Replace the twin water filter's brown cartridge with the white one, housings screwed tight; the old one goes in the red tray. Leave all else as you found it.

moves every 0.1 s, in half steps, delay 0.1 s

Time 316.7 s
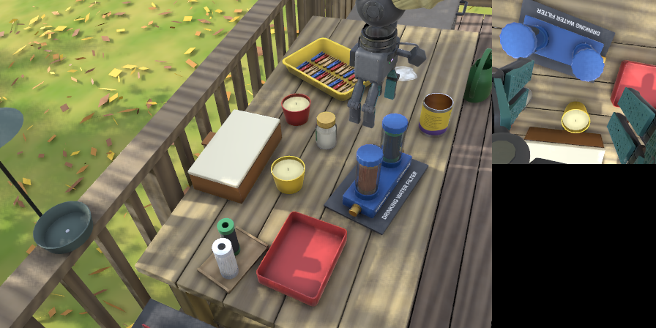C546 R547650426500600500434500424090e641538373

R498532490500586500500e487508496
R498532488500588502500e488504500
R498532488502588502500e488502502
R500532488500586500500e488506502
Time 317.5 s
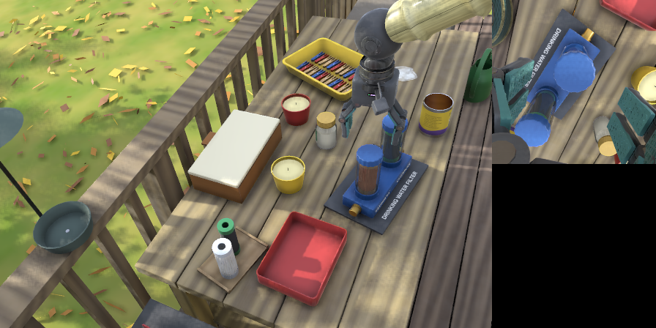C546 R546663422500600500410500544090e635541372

R499520492500586500500e491504504
R499518496500588500500e493502505
R499514496500588500500e494502501
R502512498500580500500e493504497
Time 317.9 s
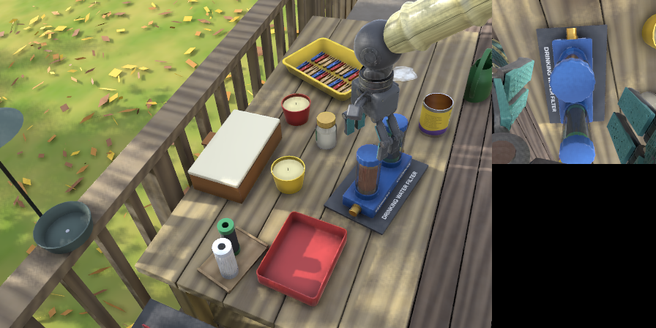C546 R546668420500600500456500590090e633543372

R502510498500564500500e495506493
R500506500500542500500e497502496
R500502500500520500500
hold
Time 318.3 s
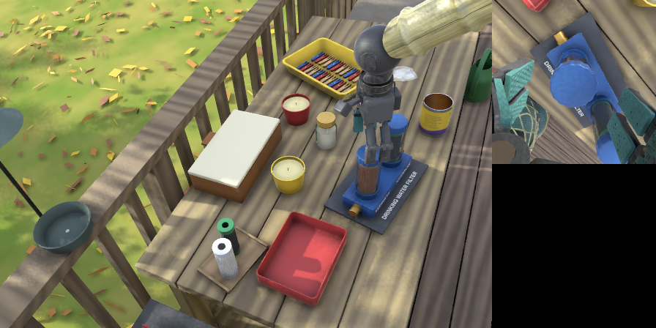C546 R546670420500600500496500600090e632544371

hold
hold
hold
R502528500502500500495
R504554499e476510511
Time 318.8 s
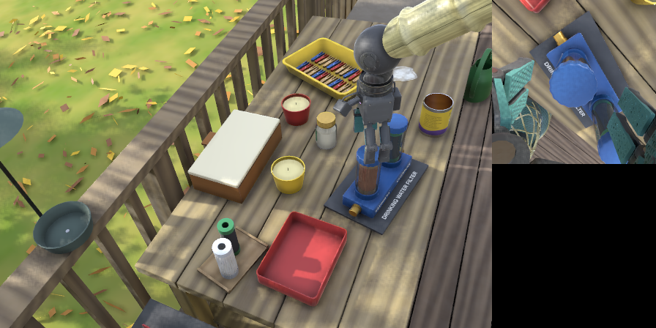C546 R546670420500600500496500600090e632544371

R502564498500500500500e470512516
R502552500
R502530500
hold
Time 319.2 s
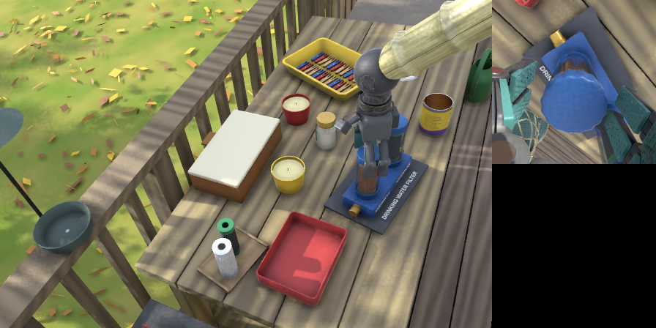C546 R547682420501600500496500600085e626547373

R500498500
hold
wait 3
R500500498
hold
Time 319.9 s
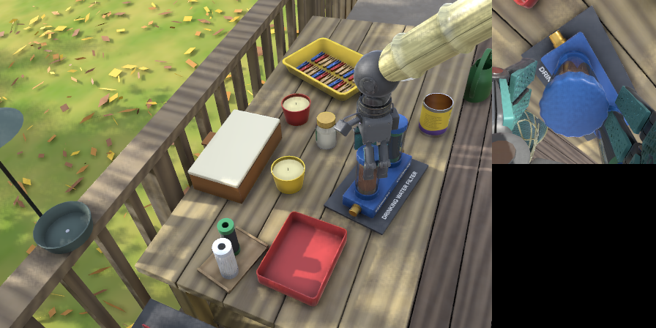C546 R547683420500600500496500600085e625547373

hold
R500498500
hold
R500498500500500500460
R500500500500500500460
R500500500500500500460
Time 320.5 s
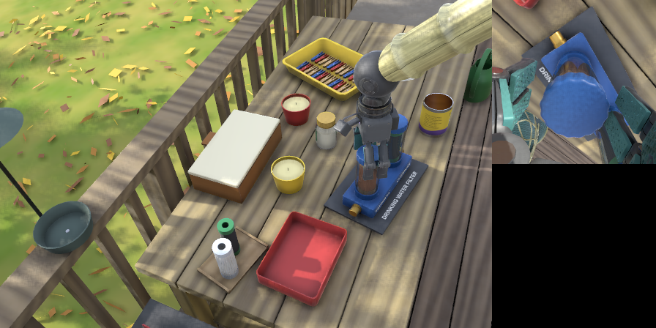C546 R546683420500600500496500600085e625547373

R502500500500500500460
R502500500500500500490
R502500500500500500490
R502500500500500500490
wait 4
R502500500500452500500
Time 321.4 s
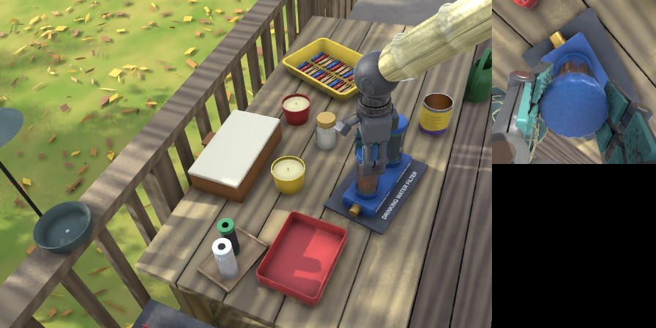C546 R546683420500600500496500600056e625547373

R502500500500404500500
R502500500500384500500e516466605
R502500498498382500500
R502500498498382500500
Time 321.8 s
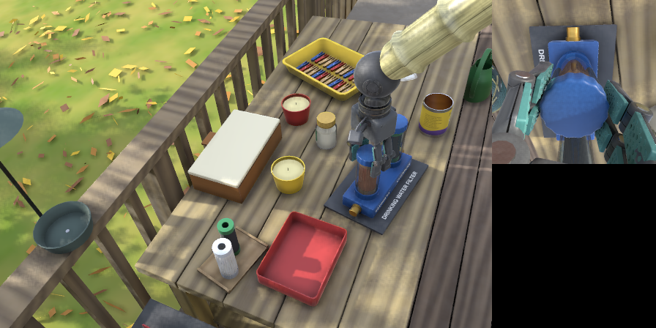C546 R546683420500600501436499577056e627542386

R502500498498384498500
R502500498498384498500e510492620
R502500498497382496500
R502500498495384497500
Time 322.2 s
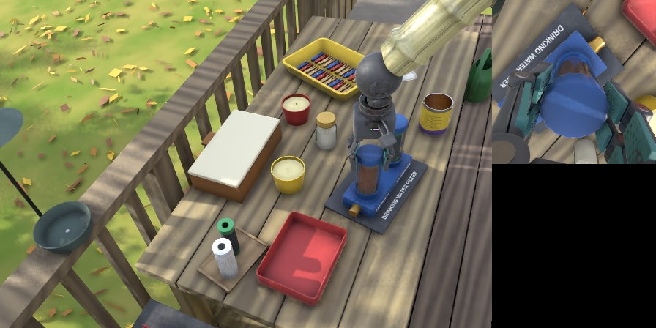C546 R546682420499600502400499502056e630539408

R502500498497384496500
R502500498497384496500e504520619
R502500498499384496500
R502500498499384496500e500532618
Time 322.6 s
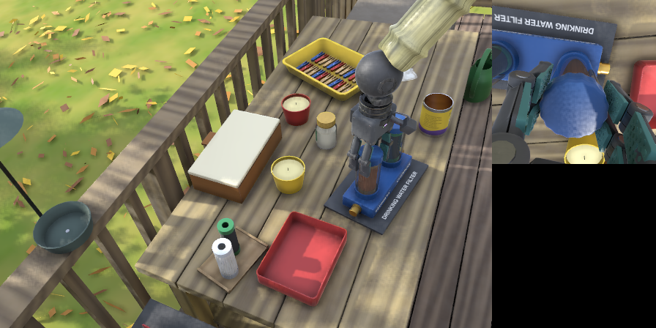C546 R546682420499600501433500425056e632540431

R504500497500384498500
R502500498499384496500e499546614
R502500498499384496500
R502500498500384498500
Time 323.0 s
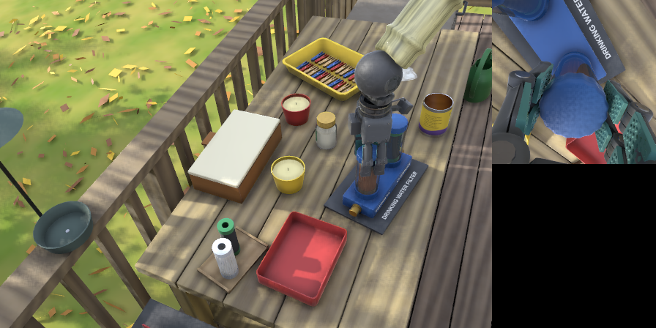C546 R546682420499600501513501401056e632548455

R502500498500384498500e494560599
R502500498500386498500
R502500500498386498500
R502500498498386498500e493568581
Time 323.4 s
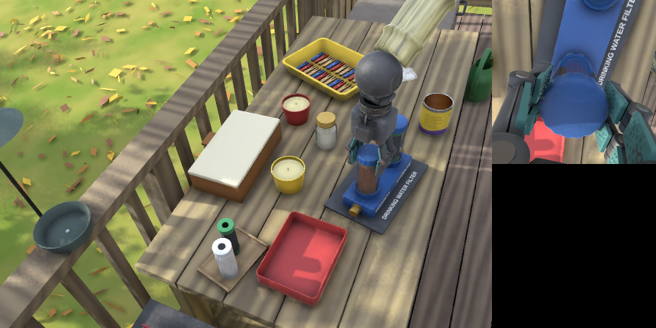C546 R546682420499600501583501445056e631559474

R500500498498384498500
R500500498497384496500e492566565
R500500498499386496500
R500500498500388498500e490560547
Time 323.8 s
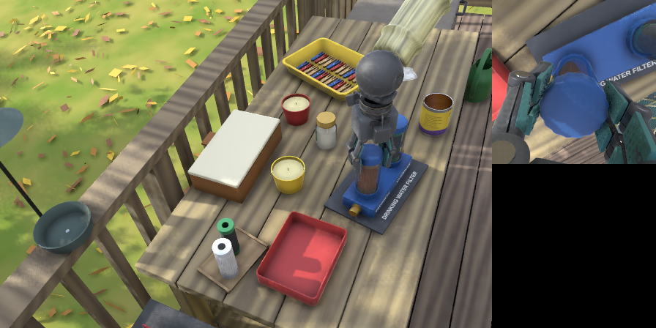C546 R547682420499600500596501527056e630572489

R500500498500390498500
R500500498500390498500e488552535
R500500498502392498500
R500500498502426498500
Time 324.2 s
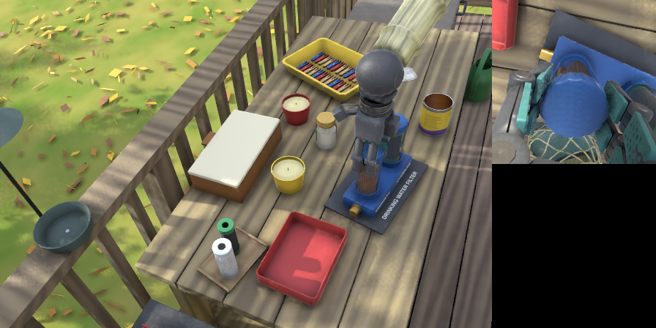C546 R547682420499600500545501589056e629584498

R500500498502470498500
hold
hold
R500500498502502498517
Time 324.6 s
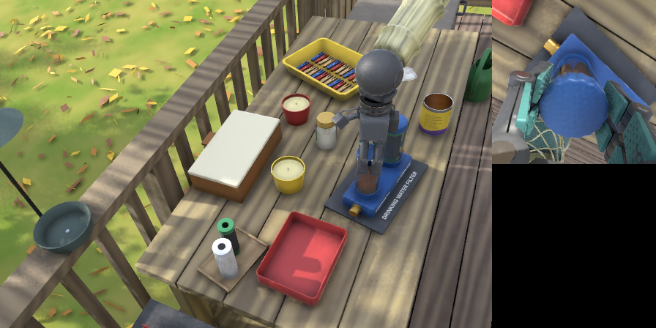C546 R547682420499600500523501597056e629587500

hold
hold
hold
R500500498500504500500
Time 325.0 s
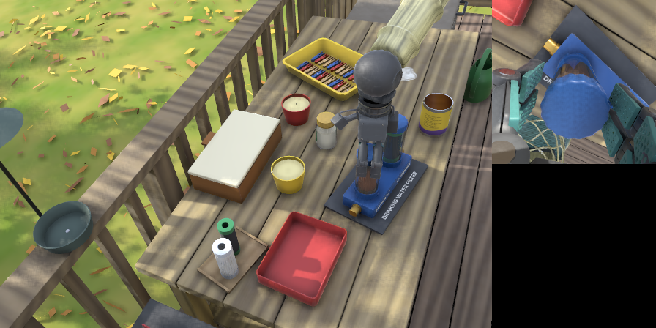C546 R546682420500600500524500597073e628587500

R500500498500536500500e501492494
R500498500500580500500
R502498500500604502500
R502498498500608502500e506454468
